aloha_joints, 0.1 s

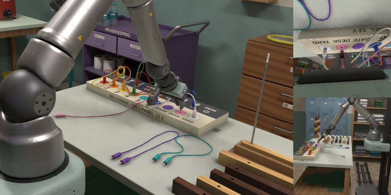R joints -5 40 0 111 10 -14 -7, 666 44 80, 67 2 -75, -3 100 0, 11. Torso joints 510. Camera -323 -643 573, 70 60 -37, 67 -74 6
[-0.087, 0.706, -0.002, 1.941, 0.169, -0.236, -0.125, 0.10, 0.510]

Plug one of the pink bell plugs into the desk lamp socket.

[-0.080, 0.727, 0.006, 1.944, 0.162, -0.265, -0.122, 0.00, 0.510]
